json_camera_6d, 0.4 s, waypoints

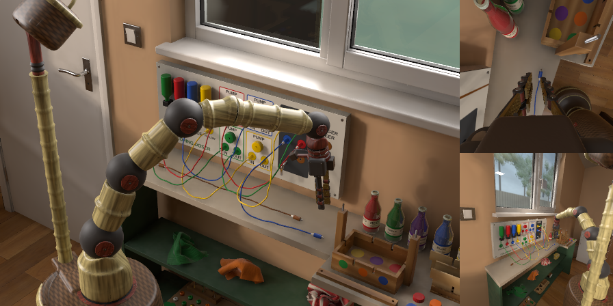R 296 155 2149, 13 86 49, -30 51 -81, 19. Base. Camera 1346, 0 -87 -50
{"arm": {"position": [0.296, 0.155, 2.149], "rotation": [0.945, 0.040, -0.323, -0.298, 0.508, -0.808], "gripper": 0.019}, "base": [0.000, 0.000, 0.000]}

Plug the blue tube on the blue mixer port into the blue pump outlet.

{"arm": {"position": [0.310, 0.234, 2.169], "rotation": [0.789, 0.307, -0.532, -0.614, 0.397, -0.682], "gripper": 0.019}, "base": [0.000, 0.000, 0.000]}
